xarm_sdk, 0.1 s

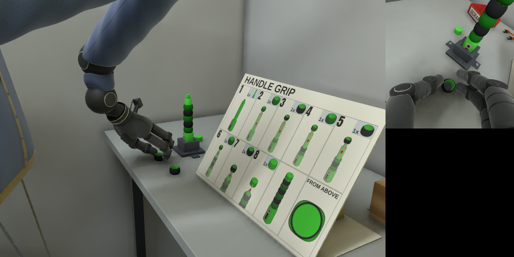R 496 216 29, 50 46 -73, 81 -54 22, 24, tips 0 -24 176, 15 22 177, -15 23 178. Camera 521 -776 431, 7 94 -32, 100 -8 0
arm.set_servo_cartesian([495.5, 216.4, 29.4, 163.5, -40.6, 67.2])
arm.set_gripper_position(134)
arm.move_thumb(0.0, -23.6, 176.0)
arm.move_index(15.2, 22.4, 177.2)
arm.move_middle(-15.2, 23.2, 178.0)

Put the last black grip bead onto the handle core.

arm.set_servo_cartesian([496.9, 216.5, 43.4, 163.5, -40.6, 67.1])
arm.set_gripper_position(107)
arm.move_thumb(0.0, -22.0, 175.3)
arm.move_index(15.2, 20.2, 176.7)
arm.move_middle(-15.2, 19.5, 177.2)
